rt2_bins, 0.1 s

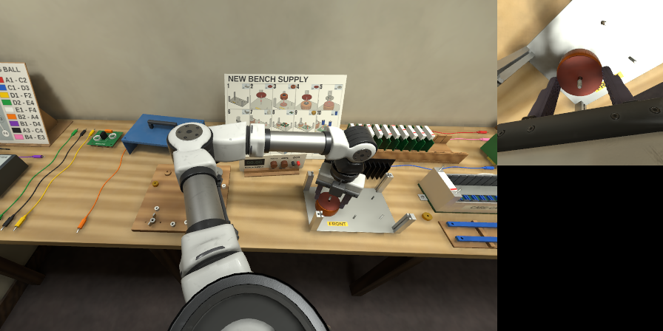R 607 -244 57, 0 0 -100, -44 -90 0, 63. Base. Head 0 48. Camera 249 0 609, 67 0 -74, 0 -100 0

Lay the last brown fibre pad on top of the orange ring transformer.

0 128 128 128 128 128 128 85 128 128 128 128 128
